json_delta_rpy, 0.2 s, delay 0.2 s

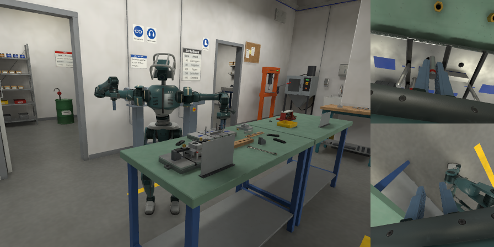R 317 -362 223, 0 0 -100, -97 -24 0, 26. L 343 485 96, 1 1 -100, 57 -82 0, 11. Base. Camera 1966 80 502, -97 6 -23, 6 100 3

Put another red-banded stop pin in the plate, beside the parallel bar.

{"left": {"grip": 0.00}}
